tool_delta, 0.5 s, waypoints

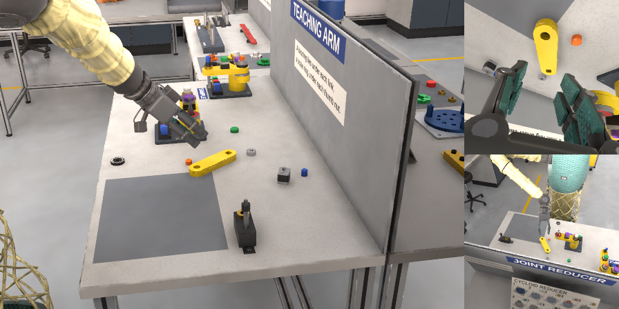R -111 540 1151, 61 75 26, -40 1 92, 51. Base. Camera 652, -1 47 88, 100 2 0

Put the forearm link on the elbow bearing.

R526487540470463475503 B500500500
